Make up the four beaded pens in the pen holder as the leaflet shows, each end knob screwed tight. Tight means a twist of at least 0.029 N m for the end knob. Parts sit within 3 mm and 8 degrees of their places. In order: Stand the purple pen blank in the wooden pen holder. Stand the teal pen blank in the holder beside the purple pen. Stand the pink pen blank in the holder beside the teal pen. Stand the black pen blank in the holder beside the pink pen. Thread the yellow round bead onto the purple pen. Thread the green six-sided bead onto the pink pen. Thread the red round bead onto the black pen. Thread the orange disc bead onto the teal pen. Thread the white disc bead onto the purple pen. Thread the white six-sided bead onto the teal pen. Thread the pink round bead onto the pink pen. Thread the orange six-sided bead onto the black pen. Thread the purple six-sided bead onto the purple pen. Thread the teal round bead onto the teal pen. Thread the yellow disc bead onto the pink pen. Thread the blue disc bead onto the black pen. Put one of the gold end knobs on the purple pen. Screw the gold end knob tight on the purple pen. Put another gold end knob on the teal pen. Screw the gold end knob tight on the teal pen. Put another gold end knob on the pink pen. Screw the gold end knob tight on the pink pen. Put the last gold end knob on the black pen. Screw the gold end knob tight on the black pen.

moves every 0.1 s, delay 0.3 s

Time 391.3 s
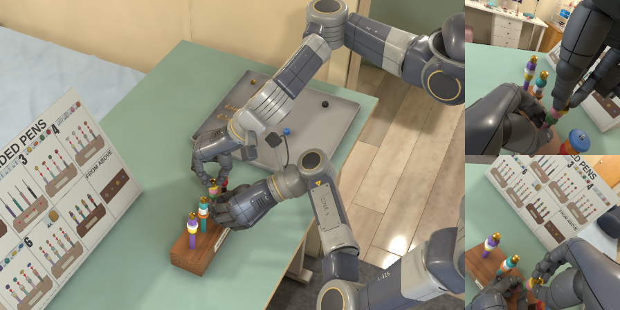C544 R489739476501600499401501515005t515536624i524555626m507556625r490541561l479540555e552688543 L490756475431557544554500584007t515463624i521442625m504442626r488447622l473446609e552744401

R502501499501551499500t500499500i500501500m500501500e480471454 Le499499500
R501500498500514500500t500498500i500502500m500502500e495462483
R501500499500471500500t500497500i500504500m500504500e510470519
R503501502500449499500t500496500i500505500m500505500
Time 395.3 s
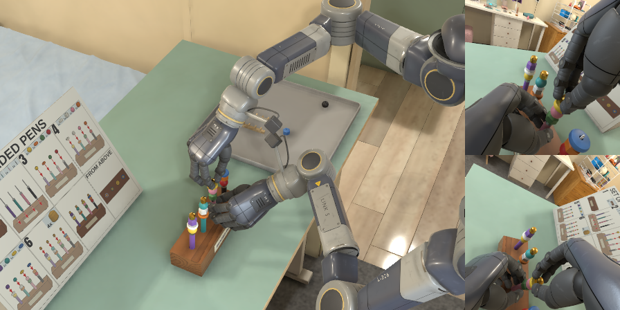C544 R489739476500600501416501446005t515536625i524556626m506558625r490540562l479540555e561691551 L490757475431557544554500584007t515463624i521442625m504442626r488447622l473446609e551744401

R500501499500550500500e471494469
R500501499500554500500
R500501499500556500500e467500452
R501501499501557500500t500504499m500498499
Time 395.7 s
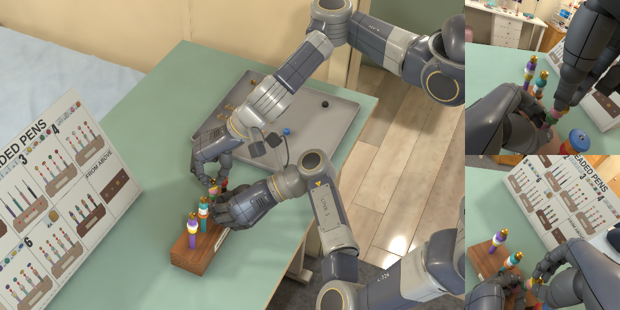C544 R489739476501600500400501509005t515537625i524556626m506558625r490541561l479540555e554687545 L490757475431557544554500584007t515463624i521442625m504442626r488447622l473446609e552744401

R502501499501556499500t500501500i500499500m500499500e475491450
R502501499500545499500t500499500i500501500m500501500e483472460 Le500500500
R501501499500505500500t500498500i500503500m500503500e498469493
R501501500500465500500t500497500i500504500m500504500e511480524
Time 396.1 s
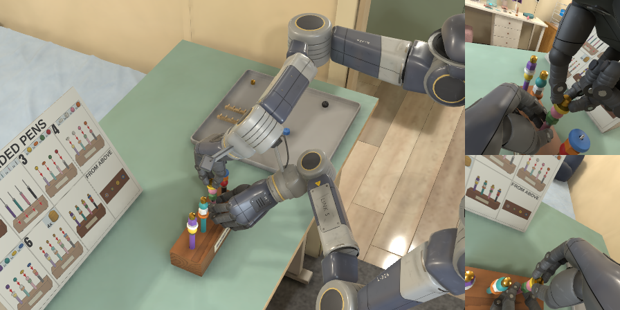C544 R489739476499600499432500573005t515536625i524556626m506558625r490541561l479540555e541688527 L490757475431557544554500584007t515463624i521442625m504442626r488447622l473446609e552744401

R503501502500448499500t500496500i500506500m500505500
R503500501500444499500t500496499r500500502l500500502
R501500499500443500500t500498499m500501500
R501500499499444501500t500500499r500500502e534503545
